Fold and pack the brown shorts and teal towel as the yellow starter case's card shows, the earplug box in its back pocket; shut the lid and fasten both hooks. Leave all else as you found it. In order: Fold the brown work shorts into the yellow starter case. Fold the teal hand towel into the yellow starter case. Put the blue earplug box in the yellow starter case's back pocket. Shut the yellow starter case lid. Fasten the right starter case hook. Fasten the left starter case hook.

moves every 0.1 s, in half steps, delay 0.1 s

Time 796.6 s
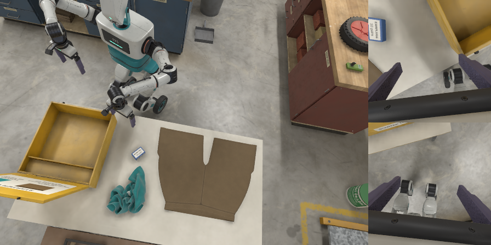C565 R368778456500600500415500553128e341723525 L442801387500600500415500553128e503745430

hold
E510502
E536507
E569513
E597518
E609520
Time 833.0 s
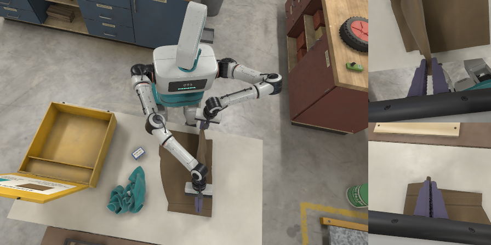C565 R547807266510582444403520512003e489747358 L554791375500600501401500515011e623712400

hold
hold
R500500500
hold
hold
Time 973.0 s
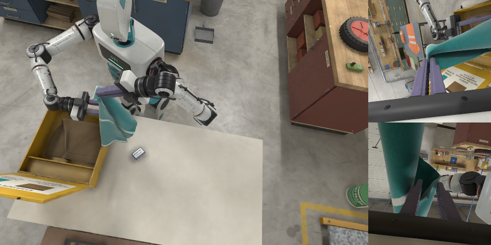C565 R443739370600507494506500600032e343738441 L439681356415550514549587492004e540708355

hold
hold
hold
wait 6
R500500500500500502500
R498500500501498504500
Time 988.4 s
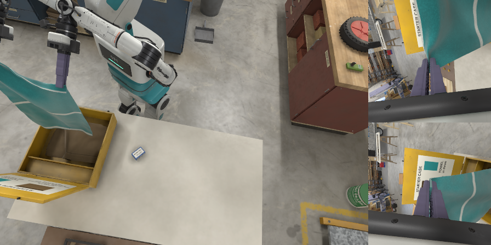C565 R344684373487558420509582557003e342683491 L404685363486558420509582557004e480662386

hold
hold
hold
R499500496 L502500496
R499500490 L502500490
R498502486 L501502483
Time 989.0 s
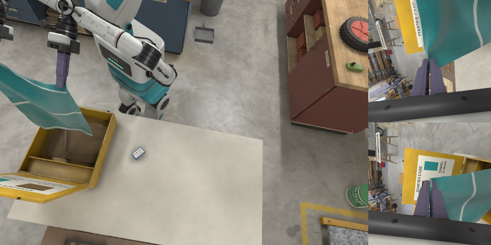C565 R344684372487558420509582557003e342683490 L404685362486558419509582557004e480662386

R498504483 L503504479
R500506479 L503506476502498499500
R500506476500500500500 L503506473
R498508476 L503508473
R498510476500500500500 L503510473
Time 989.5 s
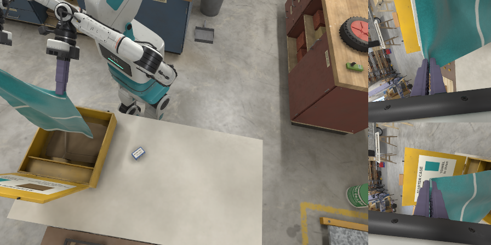C565 R344685366487558420509581558003e343682486 L405686356487558420509581558004e481664383

R497510479 L503510476503500500500e511504488
R496510480501500502500 L502510477e511504491
R497510481503500500500 L500510479
R497512481 L500512479502500499500
R497512481 L499512480
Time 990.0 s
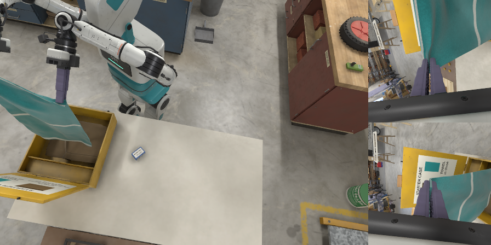C565 R343688360487560421509580559003e344682481 L406689349487559421510580559004e484665379

R497514481500500500500 L498512483
R497514484 L498514483
R495514485500500500500 L498514483503500500500
R497516484502500499500 L498516486
R498518486 L498518486
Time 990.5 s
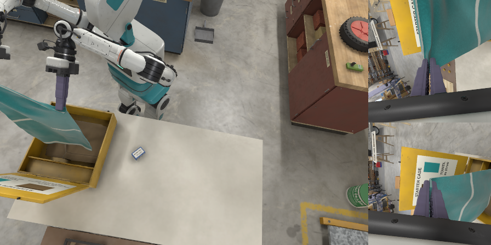C565 R342692356487560421510580560003e343683477 L405693344487561422510579560004e484667376

R498520486503500500500e503498492 L498520486502500499500
R497520487 L498522486503500500500
R497520487 L498524486503498500500
R498524489 L498524486
R498526489502500499500 L498524489502500499500
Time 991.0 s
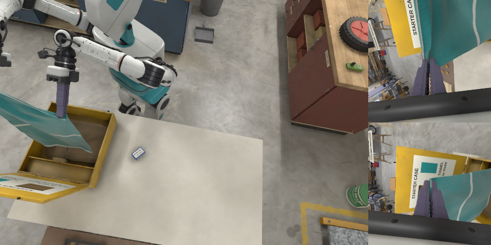C565 R342698352487562422510579561003e344684474 L404699340488562422510578561004e484669372

R498526489 L498526489
R498526489 L498528489503500500500
R499528490503500500500 L499528490e502506493
R498526491 L499526493503500500500
R498522494 L500522494
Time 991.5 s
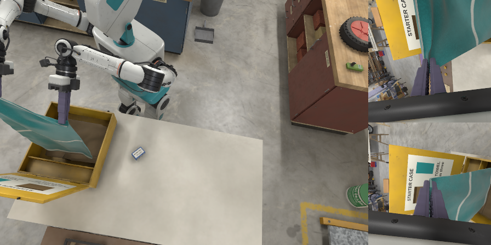C565 R341706349487564424510577563003e343686472 L404707337488563423510578562004e484672369

R499516496 L500518497502500499500
R499510498 L500512497
R500506500
R500502500
hold
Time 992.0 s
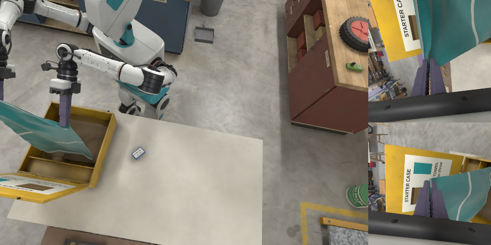C565 R341709348487563424510577563003e342687471 L404710336488564424511577563004e484673367

hold
hold
hold
R500498500
hold
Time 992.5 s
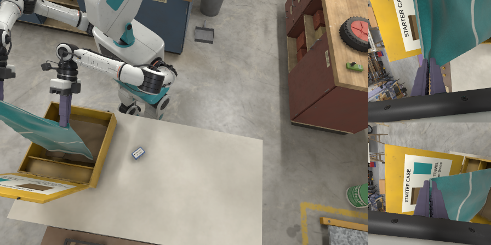C565 R341709348487563424510577563003e342687471 L404710336488564424511577563004e484673367

hold
hold
hold
hold
hold
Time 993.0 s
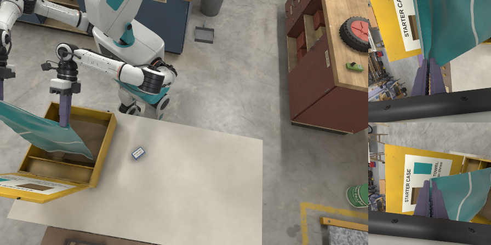C565 R341709348487563424510577563003e342687471 L404710336488564424511577563004e484673367

E500502
E500516
E500539
E500557
E500557
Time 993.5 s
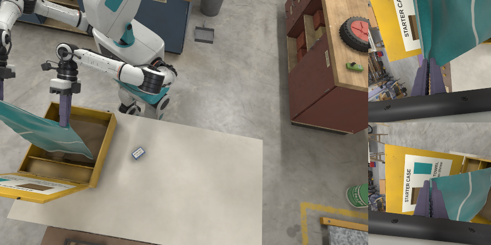C565 R341709348487563424510577563003e342687471 L404710336488564424511577563004e484673367

hold
hold
hold
hold
hold
hold
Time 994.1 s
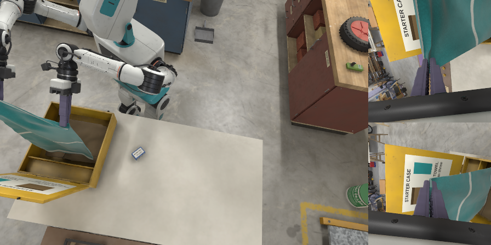C565 R341709348487563424510577563003e342687471 L404710336488564424511577563004e484673367

hold
R500504500 L500506500
R500510503 L501512502
R501518504502500499500 L501518504
R501522507 L502520506503498500500
R501524510 L501522507
R502522511503500500500 L502524511
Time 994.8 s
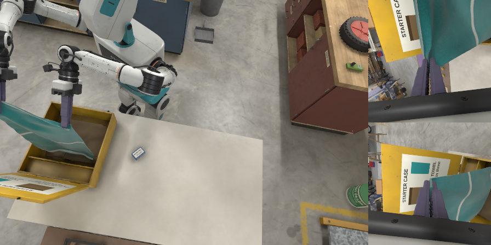C565 R341713348488564424511577563003e341688472 L404713337488564424510577563004e484674367

R502518514 L503520516
R504514520 L504514520503500500500
R504512526502500499500 L504512526504500499500
R504510529e497496524 L506510529e499492508
R505510530504500499500 L505510530502500499500
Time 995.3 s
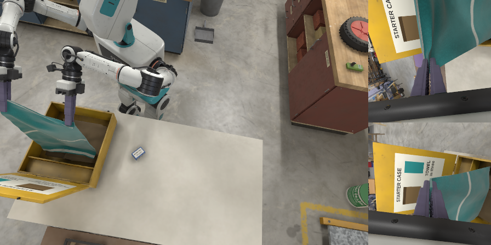C565 R342718353487565425511576564003e339689476 L405719342488566425510576565004e483674366

R507510533 L506510532504500499500
R505512533 L506512532
R504512529503500500500 L506512529
R504512526504500499500 L505514527503498500500
R504514526 L505514524504498499500
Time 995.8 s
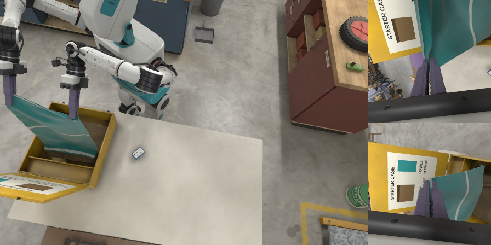C565 R343721362488567427511575566003e338690484 L406722351488567427511574566004e483673368

R504516526503500500500 L505516524504500499500
R504516526504500499500 L504516526
R504516526 L505516524504500499500
R505516524503498500500 L505516524
R505516524503498500500 L504518526
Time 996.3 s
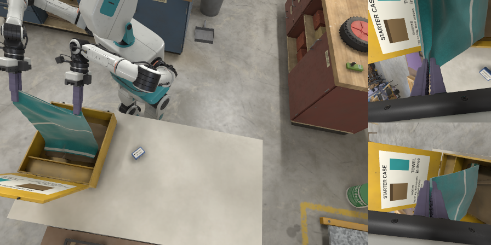C565 R344725369488569428512573568003e336692489 L407726358488569429511572568004e481673369

R504516526504500499500 L505518524503500500500e492494509
R504518526 L505518524504500499500e494496508
R505518524504500499500 L505518524e492500507
R502518524 L504518523504500499500e490500506
R502520524 L504518523
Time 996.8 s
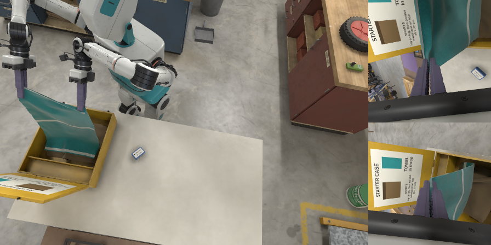C565 R346730376489571430511571570003e335694495 L408731365488571430511571570004e479672371

R504520523503500500500 L504520523
R504520523504500499500 L504522523504498499500
R504520523504500499500 L504522523
R504522523504500499500 L504522523504500499500
R504522523 L504520523
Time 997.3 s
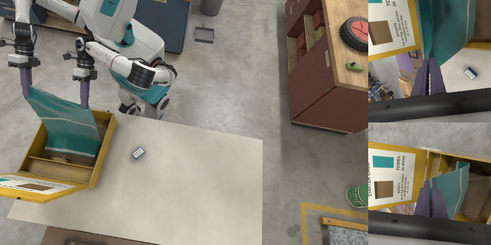C565 R347735382489572432512569571003e334697500 L409736371489573432511569572004e475672372

R504522520503500500500e500504516 L504520520
R503520519 L504520520502500499500
R503516516503500497500 L504518517504500499500
R502514514 L502514511
R501510510503500500500 L502510506
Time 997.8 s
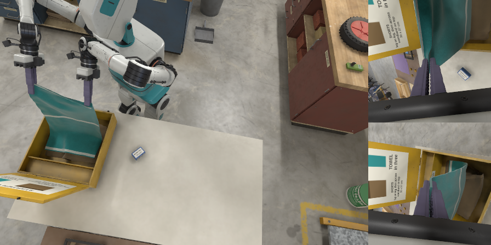C565 R348741388489574433512567573003e333699504 L410742377489574434512567573004e472672373

L501506504
L501502502
hold
hold
R500500500
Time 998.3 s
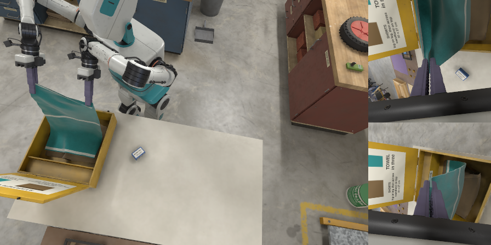C565 R348742389489575434512567574003e333700505 L410743378489574434512567574004e471673373

hold
hold
hold
hold
hold
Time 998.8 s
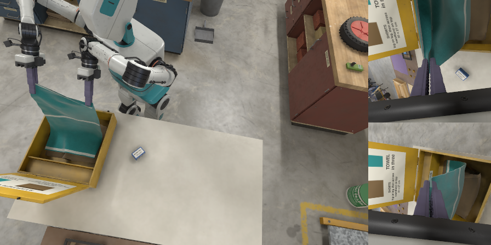C565 R348742389489575434512567574003e333700505 L411743378489574434512567574004e471673373

hold
hold
hold
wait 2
R500504503 L501504504502500499500
R501510507503500500500 L501510507504500499500
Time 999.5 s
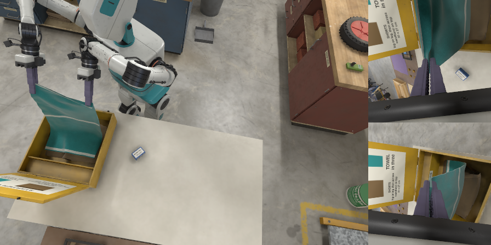C565 R348742389489575434512567574003e333700505 L411743378489575434512567574004e472673373

R501518510506500498500 L502516509506500498500
R502522509506500498500 L502522509507500499500
R501524507509500498500 L501524507509500498500
R500526503510500499500 L501524502509500498500
R499524493510500499500 L499524493510500499500
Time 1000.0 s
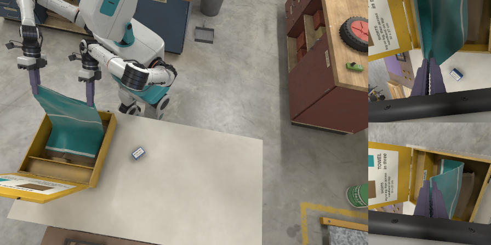C565 R348748391490578439513562577003e333701505 L411748380490579439513562578004e470674372

R497522484509500498500 L497522484510500499500
R497520479509500498500 L497520479509500498500
R496518474509500498500 L496518474509500498500
R495518476507500499500 L496518474507500499500
R496520477504500499500e504490470 L496520477504500499500
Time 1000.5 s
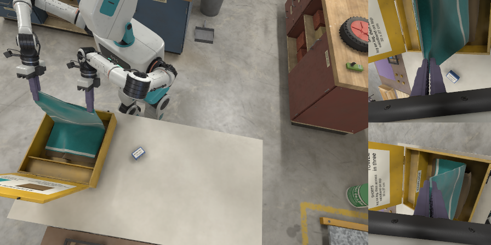C565 R347754386491584446514555582003e333699496 L410754375491584446514555583004e472679365

R497518479503500500500 L497520479504500499500e506510489
R496518480503500500500 L497518479
R495518478 L496518477503500500500
R496518477502500499500 L496520477
R496518477503500500500 L497518479503500500500
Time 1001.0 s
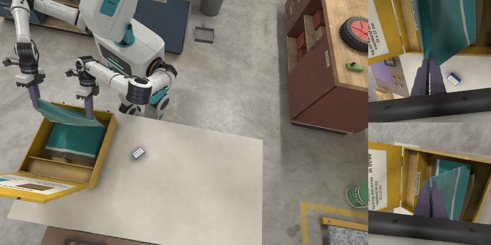C565 R346759380492585448514553584003e333697488 L409760368492585449514552584004e474683361

R496520480503500500500 L497518479503500500500
R496520480503500500500 L497518479504500499500
R496518477 L496520477
R496518477502500499500 L496520477
R496518480504500499500 L496518480502500499500
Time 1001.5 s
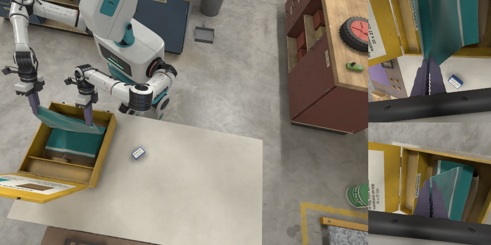C565 R345765373492586450514551585003e333698480 L408765362492587451514550586004e475687357

R496518480 L497518479504500499500
R497520479503500500500 L496518477
R496518477 L496520477503500500500
R496518477502500499500 L497520479
R496518480502500499500 L497518479503500500500
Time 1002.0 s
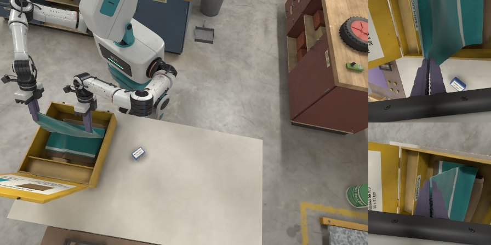C565 R344770367492588453514548587003e334700473 L407771356493588453514547587004e476691354

R496520480503500500500 L497518479
R496518477503500500500 L497520479504500499500
R496518477504500499500 L496520477
R496518477 L496518477
R496520480502500499500 L496518480503500500500e502506496
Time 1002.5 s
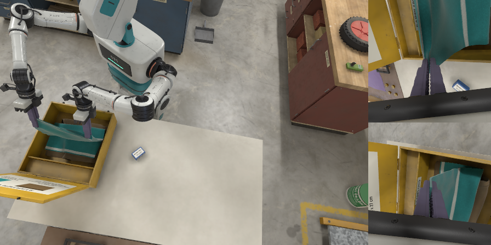C565 R343775361493589455515545588003e335702465 L406776350493589455515545588004e477695351

R496518480503500500500 L496518480
R496518477 L497518479503500500500
R496518477503500500500 L496520477504500499500
R497518479 L496520477
R497518479502500499500 L497518479502500499500
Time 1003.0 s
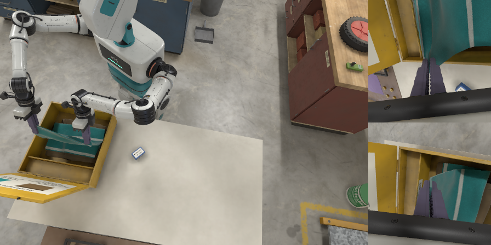C565 R342781355493590458515543589003e337706458 L405781344493591458515542589004e478699349

R496518480503500500500 L497518479503500500500
R496518480503500500500 L497516481
R497514484 L498516483503500500500
R498510489 L497512487
R498506491 L498506491
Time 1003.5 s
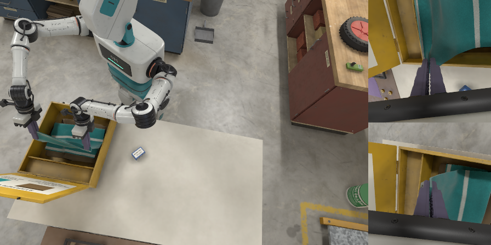C565 R341785350493591459515541590003e339710451 L404786338494591460515540590004e478702347

R499504496502500499500
hold
hold
R500500500501500502500 L500500500
hold
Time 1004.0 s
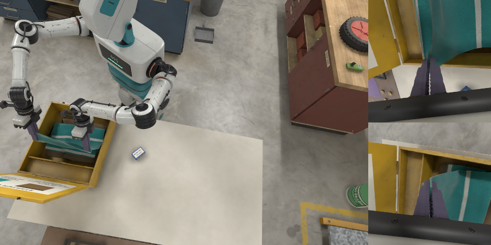C565 R341786349494591460515541590003e340711450 L404786338493591460515541590004e478703347

hold
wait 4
R499504498 L500504497502500499500
R498508494502500499500 L499508493
R498514489 L498514489
R498518489503500500500 L498520486503500500500
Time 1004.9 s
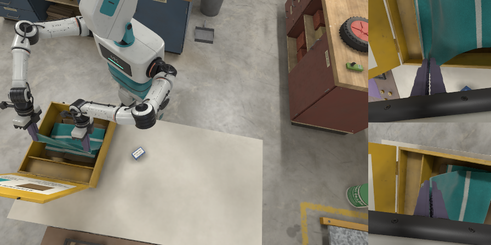C565 R341787348494592460515540590003e340711449 L404787337494592460515540590004e478704347

R499520490503500500500 L498522489504500499500
R498522491503500500500 L499522493
R497522497e505508490 L500524497
R498522501e502504499 L501522502
R501520507497500500500e494502508 L501522507498500501500
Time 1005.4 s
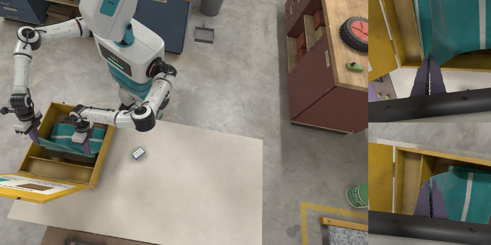C565 R341793346494592462515538591003e342715445 L403793334494592462515538591004e478708346

R502520514494500500500 L502520514496500501500
R503520519493500501500 L503520519496500501500
R503520521 L504520520496500501500e488498505
R504518520496500501500 L504520520494500500500
R503518521 L504518520
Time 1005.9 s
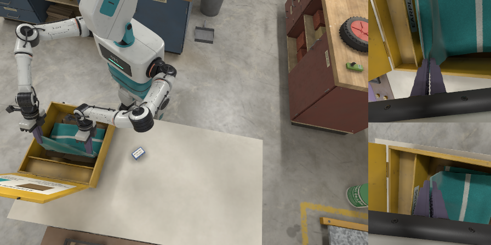C565 R341798350493591458515542589003e339715449 L404799338493591459515542590004e475709346

R504518520497500500500 L504518520497500500500
R503518519 L504518520
R503518519 L504518520
R503518519498500501500 L504518520500500500500
R503518521 L504516520
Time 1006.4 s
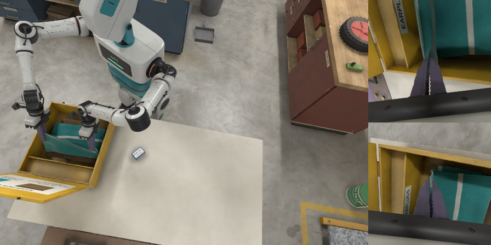C565 R342803355493590456515545588003e336715453 L405804344493590456515544588004e472710347

R504516520 L504516520497500500500
R504516520499500498500 L504518520
R503518521 L504518520
R504518520e487516522 L504516520500500500500
R503516519498500501500e487520519 L504516520
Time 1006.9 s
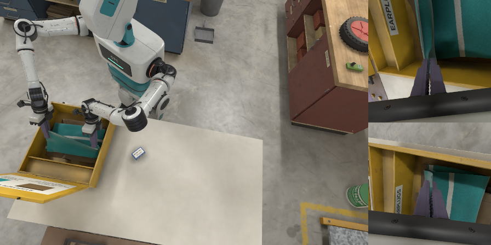C565 R343808361493589455515546588003e334715457 L406809349493589455515546588004e468713348

R501516520 L503516521497500500500
R503516521497500500500 L504516523
R505516522 L504516523
R503516521 L504514523498500501500
R503516521 L505514522
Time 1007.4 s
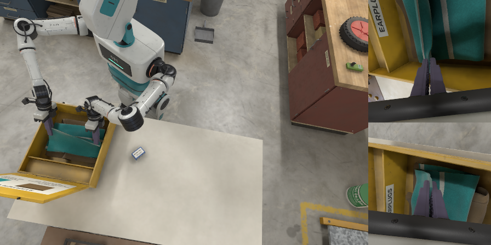C565 R344813366492588453514548587003e331719462 L407813356493588454515547587004e464715349

R505516522497498500500e490516522 L505514522
R504514523e488524526 L504514523499500498500
R503514521e490522525 L504514523
R503514521 L504514523497500500500
R503512521498500501500 L505512524
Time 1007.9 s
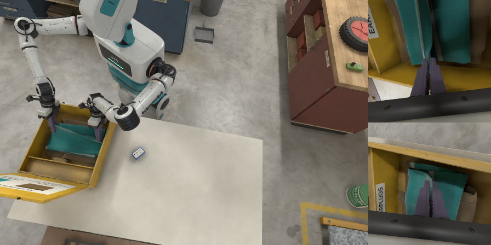C565 R345817373493587452514548586003e329723468 L408817362493588452515548586004e460718351

R505512522 L504510523e482504510
R503510519 L503510519e482500513
R503508513499500498500 L502508514e490506506
R502506509 L503504510498500501500e494506502
hold
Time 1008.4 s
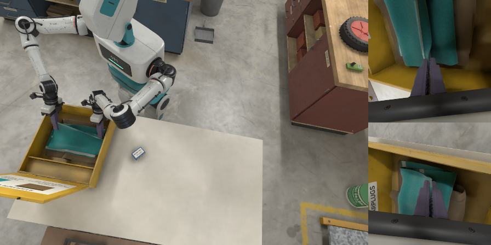C565 R346820378493587451514549586003e328725472 L409820368492587452514549586004e456720353

hold
hold
R500500500498500501500
L498500501
R498500501 L498500501499500498500
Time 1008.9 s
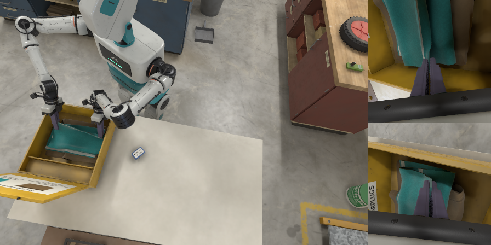C565 R346820378492587451514550586003e327725473 L409820368492587451514550586004e455720353

R496500501 L498500501
R496502501497500500500 L496502501497500500500
R496502501 L494502502
R495502504496502501500 L495500504497500500500
R495502504 L495500504496500501500
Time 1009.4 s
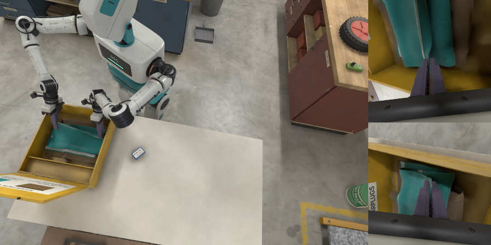C565 R345821378492586450514551585003e327726474 L408821369492586450514551585004e454721354

R496502501497500503500 L496502501
R496502501 L496502501
hold
R498500501 L498500501498500501500
hold
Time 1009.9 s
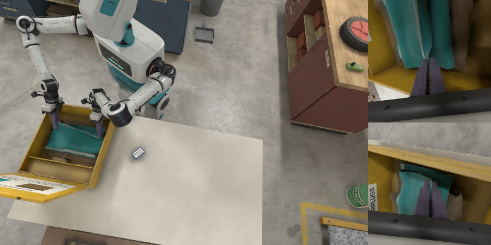C565 R344821379491585448514553584003e327727475 L407821369492585448514552584004e452721356

hold
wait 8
R500498500499500498535 L500498500500500500534
R501494502 L501494502
R501492502 L500492503
R500494503 L500494503
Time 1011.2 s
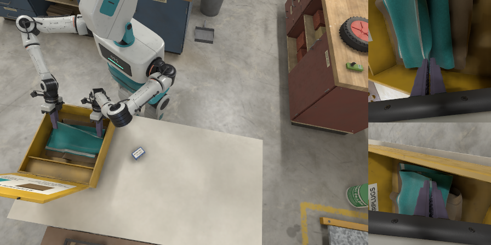C565 R344821379491585448514553584003e327727476 L407820369491585448514553584006e452721356

R500494503 L501494502
R501494502 L501494502
hold
hold
hold
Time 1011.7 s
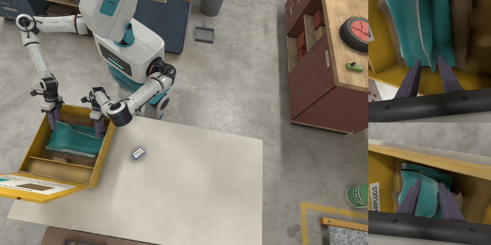C565 R344819380491585447514553584038e326726477 L407819370491585448514553584038e452720356

hold
hold
R498502501
hold
hold
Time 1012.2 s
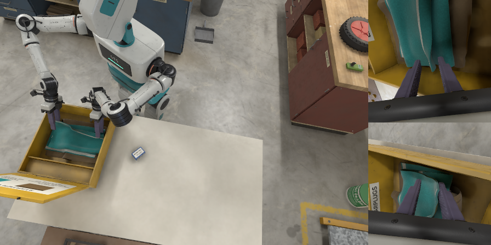C565 R344819380491585447514553583038e326726477 L407819370491585448514553584038e452720356

hold
hold
hold
hold
hold
